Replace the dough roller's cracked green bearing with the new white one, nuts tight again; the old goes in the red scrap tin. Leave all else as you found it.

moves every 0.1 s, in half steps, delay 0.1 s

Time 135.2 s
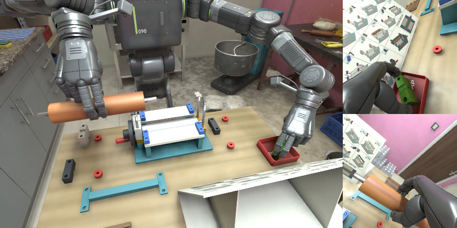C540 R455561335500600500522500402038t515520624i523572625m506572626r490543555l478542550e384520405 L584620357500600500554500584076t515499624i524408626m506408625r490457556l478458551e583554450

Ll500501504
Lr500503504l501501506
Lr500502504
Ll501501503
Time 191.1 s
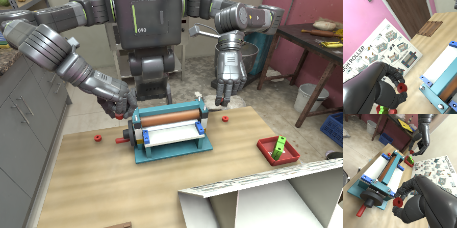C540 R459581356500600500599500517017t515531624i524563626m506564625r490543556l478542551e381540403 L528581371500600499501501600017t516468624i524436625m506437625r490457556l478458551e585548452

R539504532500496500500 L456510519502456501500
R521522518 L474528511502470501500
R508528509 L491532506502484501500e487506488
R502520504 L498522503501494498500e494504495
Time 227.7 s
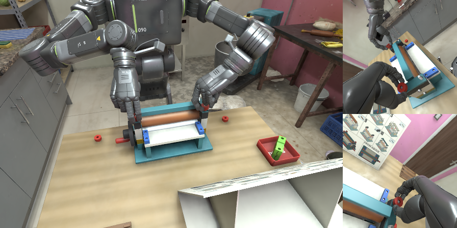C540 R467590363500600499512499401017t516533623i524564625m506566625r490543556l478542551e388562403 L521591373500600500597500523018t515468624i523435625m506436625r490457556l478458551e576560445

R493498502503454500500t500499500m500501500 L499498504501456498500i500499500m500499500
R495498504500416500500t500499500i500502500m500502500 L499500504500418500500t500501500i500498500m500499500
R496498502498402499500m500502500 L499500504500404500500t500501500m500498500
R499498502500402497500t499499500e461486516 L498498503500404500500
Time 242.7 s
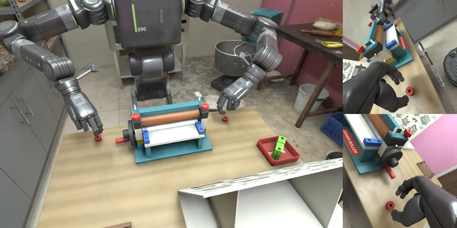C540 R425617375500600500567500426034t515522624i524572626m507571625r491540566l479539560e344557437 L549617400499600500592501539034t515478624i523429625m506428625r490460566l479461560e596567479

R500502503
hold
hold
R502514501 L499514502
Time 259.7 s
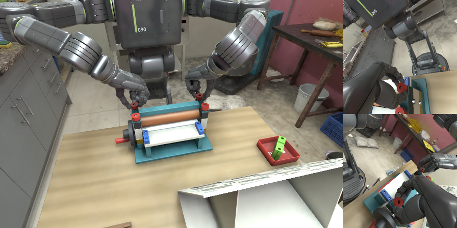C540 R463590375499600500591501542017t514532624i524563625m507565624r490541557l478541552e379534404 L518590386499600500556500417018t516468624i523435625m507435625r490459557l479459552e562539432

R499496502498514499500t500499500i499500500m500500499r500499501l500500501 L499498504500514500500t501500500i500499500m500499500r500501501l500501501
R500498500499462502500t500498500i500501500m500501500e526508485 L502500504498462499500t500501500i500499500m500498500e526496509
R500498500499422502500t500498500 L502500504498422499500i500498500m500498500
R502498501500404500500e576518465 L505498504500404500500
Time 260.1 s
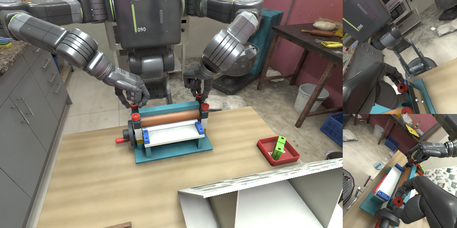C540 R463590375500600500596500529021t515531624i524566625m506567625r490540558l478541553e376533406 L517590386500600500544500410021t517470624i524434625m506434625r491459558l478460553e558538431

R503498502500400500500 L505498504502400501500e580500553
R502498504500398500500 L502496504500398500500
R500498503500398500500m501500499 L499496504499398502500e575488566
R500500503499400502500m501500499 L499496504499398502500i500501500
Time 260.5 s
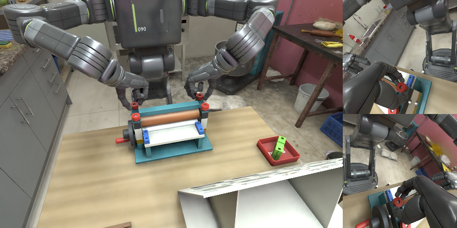C540 R463590375501600500551500586022t514529624i524566625m506567625r490540558l478541553e394536399 L518591386501600500593499463022t516470624i524433625m506433625r491459558l478460553e575538441

R500498503499406502500t500498501i500499501m500498501r500500508l501498507 L499494504499404502500t499501500i500502500m500503500r499500508l501501507
R500498503499442502500i500502501m499497501 L499496504499440502500i500504500m500504500
R499500502499480502500m499497501 Lt499498500i500501500m500502500
Rt501506499i499497499m500499499r500500501l500500501 Lt500490498i499504499m500504498r500499500l500499500
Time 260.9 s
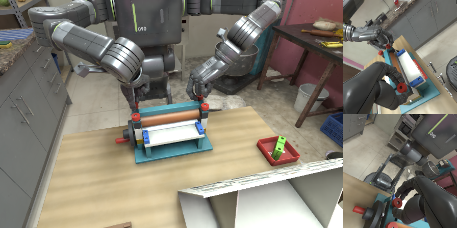C540 R464590375501600501491500600023t515527624i524565626m506566625r490540565l479539559e410537397 L518590387500600501597500525022t516471624i524434625m506434626r490460564l479461558e586535453

R496500499499508502500t501514496i499492498m500496498r500500498l500501498 L497498500500510500500t501484495i499507498m499507496r500500497l500500497
R496498502499542502500t502518494i499490497m500493497r500500497l501500497e468496503 L499498502500542500500t501482494i499508497m499508496r500500497l501500497e480508477
R498498503500578500500t501513497i499494499m500494498r500500497l501500497 L499498502498578499500t501482494i499509497m500509496r500500497l501500497
R496498502500596500500r500500497l501500497e418500513 L497498500498596499500i499510497m500509497r500500497
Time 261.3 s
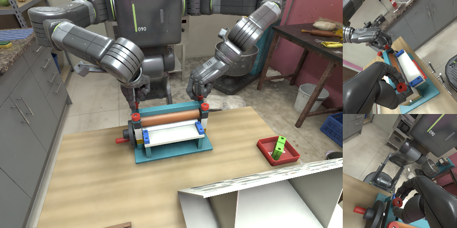C540 R464590375499600500503500600018t515531624i524563625m506565625r490540564l479539558e408537397 L518591387500600501599500513018t516467623i524434625m506435625r490459563l479461557e584536451

R495496504500602497500t502514496i499494498m500494497r500500497 L497498500500600500500t501484495l500500498
R495498504498600499500t503515495i499492497m499492497r500500497l500500498e404490528 L497498500500600500500r500499497l500500498e418508436
R498498503500602500500t503516495r500500497l500500498 L498498503500602500500
R498496503500602500500t504516495i498492498m500491497l500500498 L498498503501602498500r500499497l500499498e411494448
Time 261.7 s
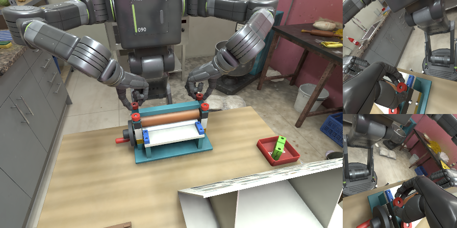C540 R463590375499600500569501573017t514532624i524563625m506565625r490540561l479539555e388536400 L518591386500600500582500443017t516467624i524434625m506436625r490459560l479461554e570539438

R498496503500594497500t503512496i499493498m500493497 L499498502500594497500t500487496i499507498m500506498
R498496503500558497500t501504499i500498499m500498499r500500501l500500501 L500496503500558497500t500495499i500502500m500502500r500501500l501500500
R499496502498512499500t499499500i500500499m500501500e495492504 L500498503500512497500t500500499i500499500m500499500r500500502l500501501
R502496501497460500500t500498500i500501500 L502498504498460499500t500501500i500498500m500498500
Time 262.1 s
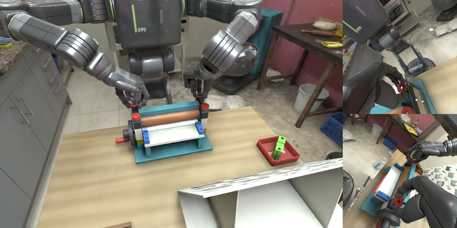C540 R463590375500600501598500518018t514533624i524564625m506566625r490540559l479539553e374533407 L518590386499600500533500406018t516469624i524435625m506436625r490459557l479460552e556538429

R502498501497420500500t500497500i500501500m500501500 L504498505500420500500t500501500i500498500m500498500r500500501l500500501e560502530
R502500501500402500500 L505498504500404500500m500498500
R503498502500398500500e592512464 L503498502500398500500i500501500e582498551
R502498504500398500500 L502498504499396502500
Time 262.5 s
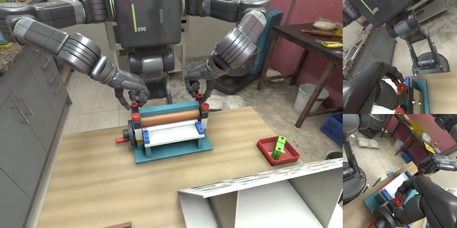C540 R463590375500600500579500561023t514530624i525567625m506568625r490540560l479539554e384536402 L518590386501600500572500431023t516471624i524432625m506434625r490459559l478461554e566539435

R502496504499400502500i499499500 L501496506499396502500e576488565
R502498504499400502500t500499500 L501496506499398502500
R502498501499406502500t501499500i499499500m501498500r500500506l500500505e591496488 L499496504499404502500t499501500i500502500m500502500r500501507l500500506
R502498501499442502500t501499500i500497500m501496500 L498496503498440503500t499498500i499501500m500501500
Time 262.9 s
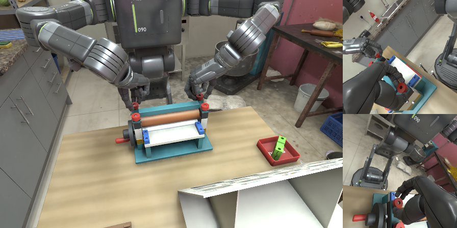C540 R463590375501600500515500599024t514528624i524566625m506568625r490540560l479539554e404537397 L518591387501600501600499500022t516471624i524434625m506433625r490459559l478461554e582536448

R499498502m500496500 L499496502t500490497i499504499m500505498r500500503l500500502
Rt501503500i500501500m500500499 Lt501483495i499508498m500508497r500500497l501499497
R496500499499508502500t501511498i499497499m500497499r500501498l500500499 L498498499500510500500t501489497i499506499m500506498r500500497l501499497
R497498500499542502500t502518495i499493498m500494497r500500497l501500497 L498498499500542500500t501489497i499506498m500506498r500500497l501499498
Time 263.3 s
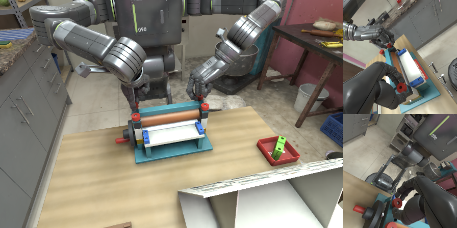C540 R464590375500600500490500599022t515527624i524564625m506564625r490540566l479539559e410536397 L518590387500600500597500526018t516468623i524435625m506435625r490460564l478461557e586535453

R496498502500578500500t502519494i499491497m499492497e438502506 L497498500498578499500t501487496i498507498m500507498r500500497l500500498e456520452
R496498502501596498500i499491497r500500497l501501497 L497498500498596499500t499486495i498509497m500508497l500500498
R495498504500600500500r500500497e407496520 L497498500501602498500t499484495i499510497r500500497l500500498e425510434
R495496504500602500500l500500498 L497498500501602498500i499510497m500508497r500499497l500499498
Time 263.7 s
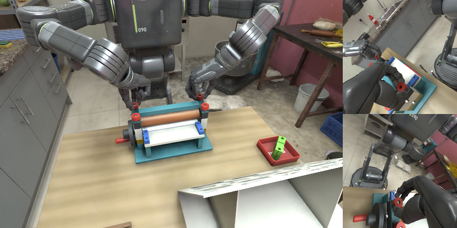C540 R464590375500600500537500593017t514531623i524564625m506564624r491540562l479540556e399537398 L518590387500600500598500478017t517467623i524434625m506435625r490460560l479460554e579538445

R498496503498602499500t504517495r499500497l500500498e409488532 L496498502500602500500l500499498
R498496503498604499500l500500498 L498498503500604500500l500499498
R498496503500594497500e431476536 L498498503501596498500r499499499e418492459
R498496503500560497500i498490497m500492497r500501498l500501498 L498498503501560498500
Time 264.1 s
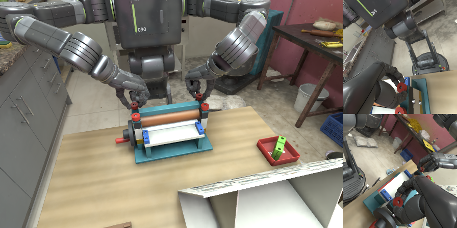C540 R463590375499600500591501542017t514532623i524564625m506564624r490540559l479540553e379534404 L518590386499600500556500417017t516467624i524435625m506435625r490459557l478459552e562539432

R499496504500522497500
R500496503 L500498503500504500500t499484494r500499499
Rt503515495i498489497r500501499l500501499
L499498504
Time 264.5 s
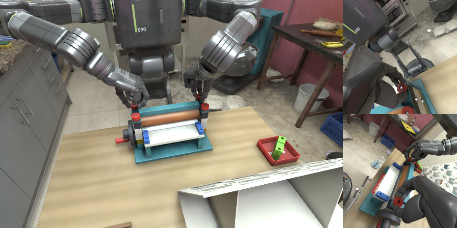C540 R463590375500600500599500516017t515532624i524565625m506564624r490541557l478541552e374532407 L518590386500600500532500405017t517467624i524435625m506436625r490458557l478459551e555538429

hold
Rt502512497i499491498m500493498r500501500 Lt499488496i499506498m500506498
Rt501504499i500497499m500498499 Lt500496499i500502500m500502500
R499498502499492502500t500499500i500501500m500501500r500499500 L500498503500492500500t500501500i500499500m500499500
R499498502499458502500t500499500m500501500r500499500 L500498503500458500500t500501500i500499500m500499500
R499498502500422500500t500498500i500501500m500501500e558522469 L502498504500422500500t500501500i500498500m500498500e557502530
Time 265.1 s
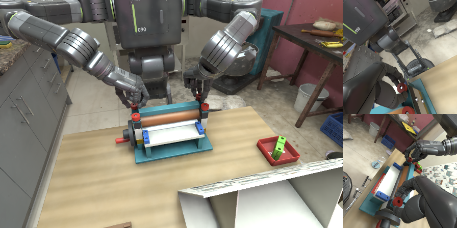C540 R463590375500600500598500519019t515532624i524566625m506566625r490542556l478542551e374532407 L518590386500600500534500406019t517469624i524434625m506435625r490458556l478459551e556538429

R502500501500402500500 L505498504500404500500
R503498502499398502500 L504498505500398500500i500499500m500499500
R504498505499398502500i499499499e598508469 L502498507499398502500i500501500e584498561
R501498506499398502500 L501496506499398502500
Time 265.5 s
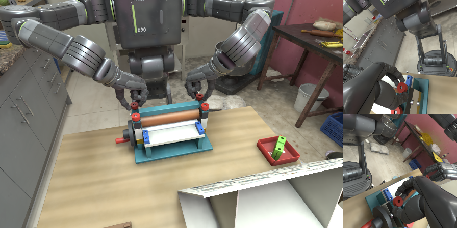C540 R463590374500600500566500575023t514530624i524568625m505567625r490541556l478542551e389537400 L518591386501600500584500446022t516470624i524433625m506433625r490458556l478459551e571539438

R499498504499400502500i500499500e598496483 L499496504499398502500e566480565
R500498503502406501500t500499500m501498500r500499510l501497509 L499498504499406502500t499501500i499502500m500502500r500502510l501502508
R502498501500444503500i500497500m501496500 L499496504499444502500t499498500i499501500m500501500
R499498502499480502500i500498500m500499500 L499498502499480502500t500490497i499504499m500505498r500501506l500501505
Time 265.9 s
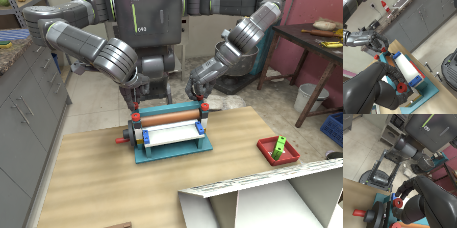C540 R463590375501600500498500600023t515528624i524567625m506566625r490540559l478541553e408537397 L518591387501600500599499517022t516471624i524434625m506433625r490459558l479459553e585535452

Rt500505499r500500501l500500501 Lt501483495i499507498m500508497r500499498l500499498
R497498500500510500500t501513497i500497499m500497498r500500497l500500498 L497498500500508500500t501483494i499508497m500509496r500500497
R497500500500544500500t502520494i499493498m500493497l501500497 L498498499498542499500i499508498m500509497r500500497
R496500502500578500500r500500497 L498498499498578499500r500500497l501499498
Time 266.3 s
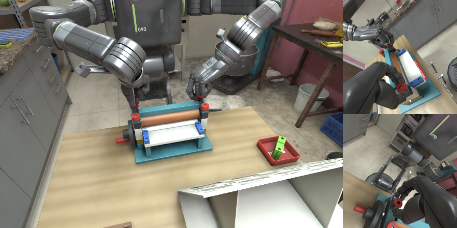C540 R464590375500600500492500600020t515530624i524564625m506565625r490540565l479539559e410537397 L518591387500600500597500524017t516467623i524435625m506434625r490459563l479460556e586535453

R495498504500594500500i499493498m499492497r500500497l501501497e416494515 L497496500500596500500l500499498e440518437
R495498504500600500500t502517495r500500497 L497498500500602500500i498509497r500500497l500500498
R496498505500602500500r500500497l500500498e404492528 L497498500500602500500r500499497l500500498e416502435
R498498503498602499500r500500497l500500498 L496498502501602498500
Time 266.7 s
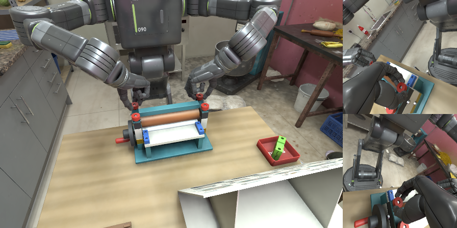C540 R463590375499600500554500584017t514532623i524564625m506565624r490540561l479540555e394537399 L518591386500600500592500460017t517467623i524435625m506434625r490459559l478459554e575539441

R498498503498602499500e415482536 L498498503500602497500
R498496503500596497500t502512496i499494498m500493498 L498498503498596499500t499488497i499506499m500507498r500499499l500500499
R498496503500560497500t501504499i500498499m500498499r500500501 L499496502500560500500t500496499i500502500m500502499r499500500l500499500
R500498503498512499500t500499500i499500500m500500499l500500501 L500496503501514498500t500500499i500499500m500499500r500500501l500500501
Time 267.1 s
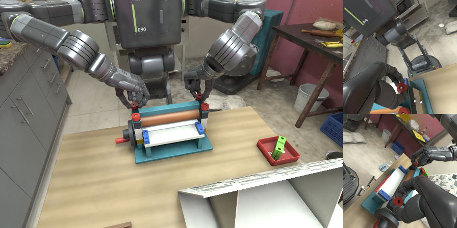C540 R463590375499600500597500526017t514533623i524564625m505565625r491540558l479540553e376533406 L518591386499600499541500409017t517468623i523436625m506435625r490458557l478459552e558539430

R502498501499462502500t500498500i500501500m500500499e526508485 L502498504501462498500t500500499i500498500m500498500e523498510
R502498501499422502500t500498500m500501500 L502498504500422500500t499500500
R502498501500402500500e578520463 L503498502500404500500t500499500e576502542
R502498504500398500500t500499500 L504498505500400500500
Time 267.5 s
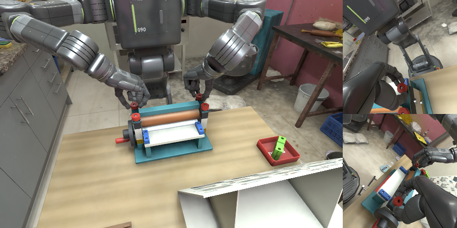C540 R463590375500600500589500545021t514531624i524567625m505567624r491540560l479540554e380535404 L517591386500600500559500419022t516470623i524433625m506433625r490458558l478459553e562539432

R502498504500400500500e597508470 L504496505499400502500e580494560
R500498503500400500500 L501496506499398502500
R500498503499400502500i500499500m500499500 L499496504499398502500
R502500501499406502500t501498501m501499501r499500507l500499506e588496489 L499498504499404502500t498503501i500499500m500502500r500501508l501502507e554478561
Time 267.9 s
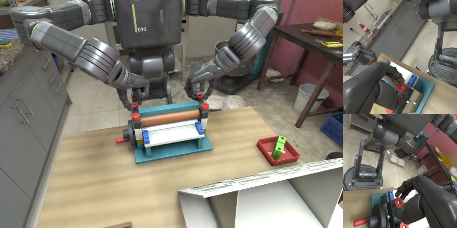C540 R463590375501600500534499594022t514529624i524566625m505568625r491540560l479540554e399537398 L518591386501600500598499481022t517470624i524433625m506433625r490458558l478459553e579538445

R503498502499442502500i500497501m501497501 L499496504499442502500t499499500i500501500m500501500
Rm501496500l500500504 Lt500491498i499505499m500504499r500500504l500501503
Rt501508499i499498500m500497499r500501500 Lt501483495i499508498m500508497r500500497l500500498
R496500499499508502500t501516496i498494498m500494498r500500497l501501498 L497498500500508500500t501483495i499509498m500509497r500500497
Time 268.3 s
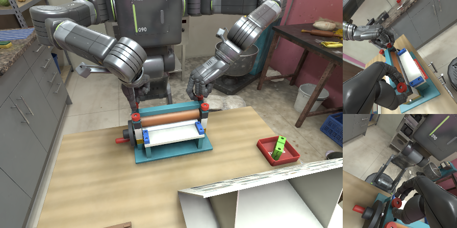C540 R464590375500600500490500599022t515527625i524564626m506565625r490540566l478539560e410536397 L518590387500600500597500526020t515469624i523433625m506433625r490459565l479461559e586534453

R497500500499542502500 L497498500500542500500t501487496i499507498r500500497l501499497
R496500502500578500500i499494498m500495498r500500497l501500497e438504506 L497498500500578500500t500490497i499505499m499506498r500500497e456522449
R494498501501596498500i499493498m499494498r500500497l501500497 L496498499500594500500l501499498
R493498502500600500500r500500497e408498519 L496498499498600499500t500488496i499507498m500507497r500500497l500500498e426510432
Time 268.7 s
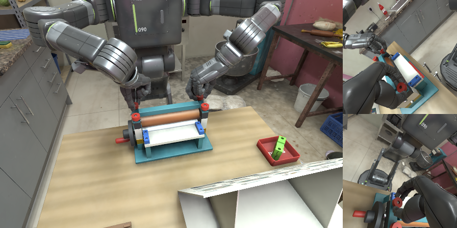C540 R464590375499600500520500598018t514531624i523564625m507563625r490540563l479539557e404537397 L518591387500600500600500496018t516467623i523435625m506434625r490459561l479460555e582537448

R495498504498600499500t503513496i499492497r500500497l500500498 L497498500498602499500t500486495i499508498m500508497l500500498
R496498502498602499500t503514496m500493497r500501497l500500498e409488532 L496498502500602500500t500484495i499509498m500509497r500499497l500500498
R496498502500602497500i499492498l500500498 L496498502501602498500l500499498
R498496503500596497500t502510497i499494498m500494498e430472537 L498498503500596497500t499488496i500506498m500506497e418494459
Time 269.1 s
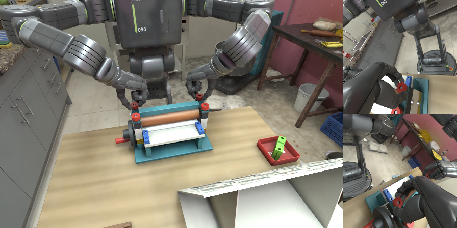C540 R463590375499600500581501558017t514531624i524564625m506564625r490540559l479540554e384535402 L518591386499600500570500429017t517467623i523435625m506435625r490459558l479460553e566539435

R498496503500558497500t500503499i499498499m500498499r500499500l500500501 L498498503500558497500t500496499i500502499m500502499r500500501l500500501
R498498503500512500500t500499500i499500500m499500500r500499501 L500498503500512497500t500500499i500499500m500499500
R499498502499460502500t500498500i500501500m500501500 L502498504501460498500t500501500i499498500m500498500r500501501
R500498500499420502500t500498500i500501500m500501500r500500501 L502498504500420500500i499498500m500498500e558502529
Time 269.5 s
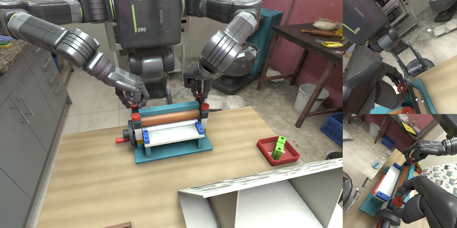C540 R463590375500600501598500518019t513531624i524566625m506566625r490540559l478540554e374532407 L518591386500600500534500406019t517469624i524435625m506435625r491459558l478459553e556539429

R502500501500402500500t500497500 L503500502500402500500
R502500504500400500500m500500499e589514464 L505498504500400500500e582498551
R502498504500398500500 L504496505500398500500
R500498503499398502500e604502475 L501496506499396502500e579490564
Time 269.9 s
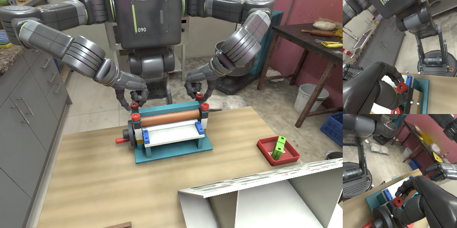C540 R463590375500600500566499575024t514528624i524567625m505567625r490540560l478540554e389537400 L518591386500600500584500446023t516470624i523433625m506433625r491460558l478459553e570539438

R500498503499400502500r500500501 L499496504497398500500
R500498503499406502500t501501501i500497500m501499501r500500506l501499505 L499496504499404502500t499501500i501501500m500502500r499500508l500501507e554472561
R500498503499442502500t501503501i500496500m501497501 L498496503499440502500t499498500i501500500m500501500
R499498502t501500500m501496500l500500504 Lt500490498i500503500m500504499r500500504l500501503
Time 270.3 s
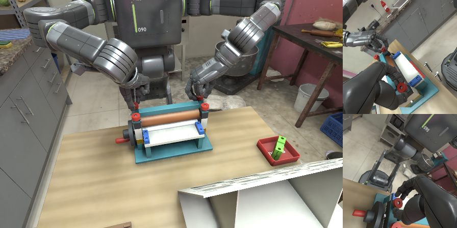C540 R463590375500600501498499600024t514528624i524566625m506567625r490540562l479539556e408537397 L518591387501600501599499517023t516470624i523433625m506433625r490460560l478460555e585535451

Rt500505498i500499499m500499499r500501501 Lt501483495i499507498m500507497r500500497l501500497
R497500500500508500500t501511497i499497499m500498498r500501498l500501498 L497498500499508502500t501485495r500500497l501499497
R497500500500542500500t501510498r500500497 L497498500500542500500t501484494m500507497r500500497l501499497
R496498502500578500500t501510498i499496499m500497499r500500497l501501497 L497498500498578499500t501484494i499507498r500500497l501499498
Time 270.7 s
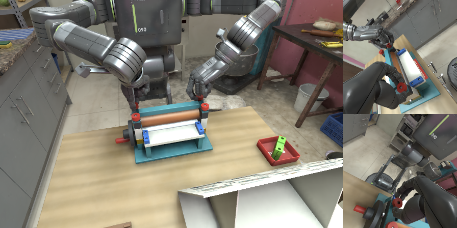C540 R464590375500600500492500600020t515529624i524563625m506565625r490540565l478539559e410537397 L518591387500600500597500524018t516468624i523434625m506435624r490460562l479460556e586534453

R496498502498594499500t501511497i499495499m499495499r500500497l501501498e418492513 L496498499500596500500i499508498m499509497l500500498e440520437
R495498504498600499500i499495498m499495498r500500497l501501498 L494498501500602500500t500484495r500499497l500500498
R496498502500602500500t501513496i499494498m500494498r500500497l500500498e404492528 L496498502500602500500m500508497l500500498
R496498502501600498500t502514495i499493497m500493497r500500497l500500498 L498498503500602500500
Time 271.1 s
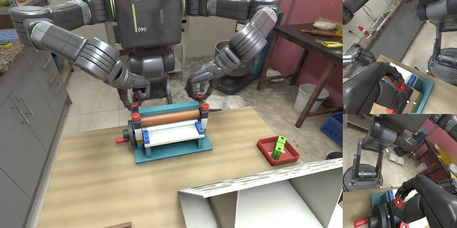C540 R463590375499600500554501584018t515531624i523563625m506565625r490540561l479540556e393537399 L518591386500600500591500460018t517467623i523434625m506435624r490460559l479460554e574539441

R498496503498602499500t502516495i499492498m500492497l500500498e415480536 L498498503500602497500r500499498l500499498e414494448
R498496503498596499500t502515495r500501497l500500498 L498498503500596497500
R498496503500558497500l500501498 L499498504501560498500
Ri499491497 L499498504501522498500m499507498r499499499
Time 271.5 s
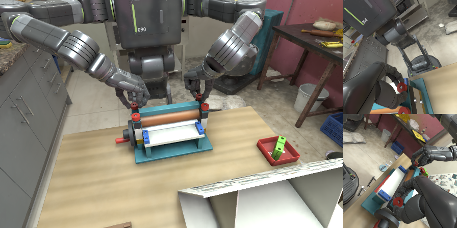C540 R463590375499600501597500525017t515532623i523564625m506565625r491540558l479541553e376533406 L518591386499600499541500409018t516468624i523434625m506435624r490458557l478459551e558539430

Rr499501499l500501499
R499496502497500500500
R499496502
Rr500502499l500500499
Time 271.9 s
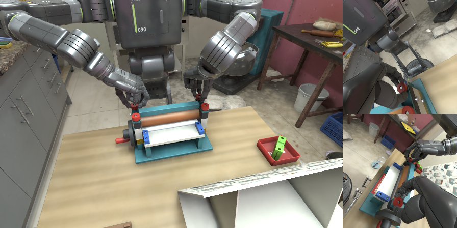C540 R463590375501600501599499516017t515532623i524563625m506565625r490542556l478542552e373533407 L518591386500600500532500405018t516468624i523435625m506436625r490458556l478459551e555539429

Rt502511497i499494498m499493497r500501500 Lt499487496i500505499m500505498
Rt501504499i500498499m500498499l501500500 Lt500495499i500502500m500502500
R499496502499492502500t500499500i500501500m500501500r500499500l500500501 L500498503500492500500t500501500i500499500m500499500
R499498502499458502500t500499500i500501500m500501500r500499500e532508481 L502498504500458500500t500501500i500499500m500499500e529500512
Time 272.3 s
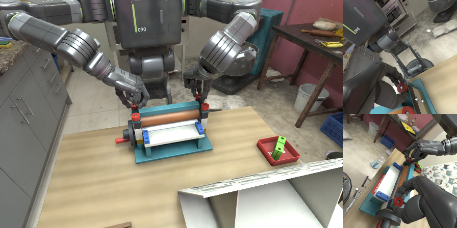C540 R463590375501600500599499517019t515532624i524564625m506566625r490543556l478542551e373533407 L518591386500600500532500405019t516469624i523434625m506436625r490458556l478459551e555539429

R500498500499420502500t500498500i500501500m500501500 L502498504500422500500t500501500i500499500m500499500
R502498501500402500500 L505498504500404500500m500499500e576502542
R503500502502400501500e591514466 L505500504500398500500
R503498502499398502500 L504498505499396502500
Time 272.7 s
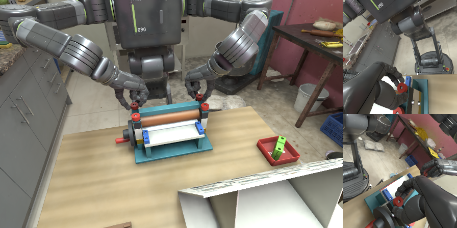C540 R463590374501600500573500568023t515530624i524567625m506568625r490542556l478542552e384536402 L518591386501600500579500438022t516471624i523433625m506434625r490458556l478459551e566539435

R502498504499398502500e601504475 L501496506499398502500e577488568
R500498503499398502500t500499500r500500501 L499494504499398502500i500501500
R500498503499406502500t500498500i499498500m500498500r500498510l501497508e588494489 L499496504499404502500t499499500m501499500r500502510l501502509
R500498503500442500500i499497500m500496500 L499496504499440502500i500504500
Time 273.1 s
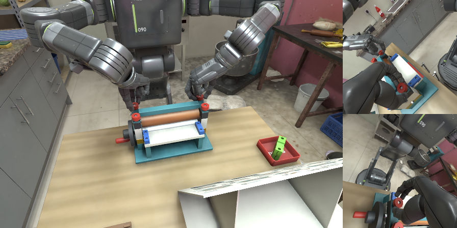C540 R463590375501600500506500600023t515529624i524566625m506568625r490542557l478542552e404537397 L518591387501600501600499509022t516471624i523433625m506434625r490458556l478459551e582536448

Rt500498501 L499496502
R497500500499498502500t500502500i500499500m500499500 Lt500497500i500501500m500502500
R497500500499508502500t501509498i500497499m500498499r500501498l500501498 L497498500498510499500t501490497i499504498m500506498r500500498l500500498
R497500500499542502500t501515496i499495498m500496498r500500497l501500497 L500498500498542499500t501487496i499505498m500506498r500500497
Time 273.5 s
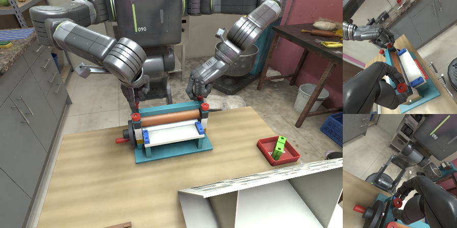C540 R464590375500600500490500600021t515528624i524564625m506565625r490540566l478539560e410536397 L518591387500600500597500525021t515470624i524434625m506434625r490460566l479461560e586534453

R496498502500578500500t501512497r500500497l501501497e437502508 L500500500500578500500l501500497
R496498502500596500500r500500497l501501497 L497498500500594500500t500489497i499508498m500506498r500500497l501499497
R495498504500600500500t502512496i499493498m500494498r500500497e404498521 L496498502500600500500t499488497i499509498m499507498e428512433
R495498504500602497500t503514496i499491498m499493498r500500497l500500498 L496498502500602500500t500486496i499510498m499508498r500500497l500500498
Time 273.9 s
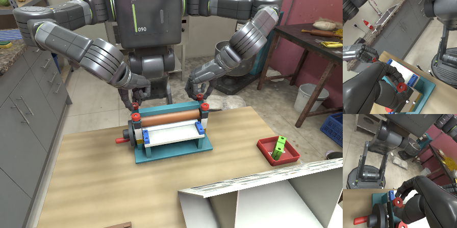C540 R464590375499600500546501589018t514531623i524564625m506565624r490540562l479540555e399537398 L518591386500600500595500469018t516467624i524434625m506435624r490460562l479460556e579539445

R496498502500602497500t503515495m499492497r500500497l500500498e409488532 L499498502501602498500t500483494m500508497r500499497l500500498
R498496503500602500500t503516495i498491497l500500498 L498498503500602497500i499510497l500500498e412498447
R498496503500594500500t502511497i499493498m500494498 L498498503500596497500t500486496i499508498m500506498r500500498
R498496503500558497500t501504499i500497499m500498499r500500501l500500501 L499498502501558498500t500495499i500502500m500502500r500501501l500500501
